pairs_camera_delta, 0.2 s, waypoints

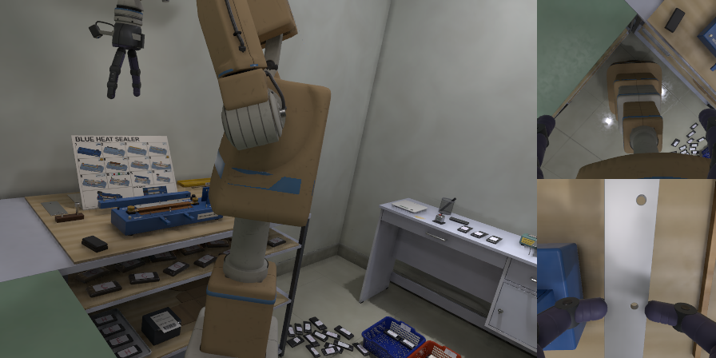R -189 54 1650, -15 95 26, 76 -6 65, 30, tips 0 -24 130, 0 22 130. L -336 -205 874, -15 96 25, 3 -25 97, 126, tips 0 75 146, 0 -74 147. Base. Camera 600, 15 -96 -25

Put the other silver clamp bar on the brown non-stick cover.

R: position x=-61 y=-34 z=-105 rotation rx=-5.0 ry=+30.3 rz=+8.2 grip=-14 thumb thumb_x=+0 thumb_y=+11 thumb_z=-6 index index_x=+0 index_y=-17 index_z=-8 | L: position x=+0 y=+0 z=+0 rotation rx=+0.1 ry=+0.0 rz=+0.1 | base forward=+0 left=+0 turn_left=+0.0
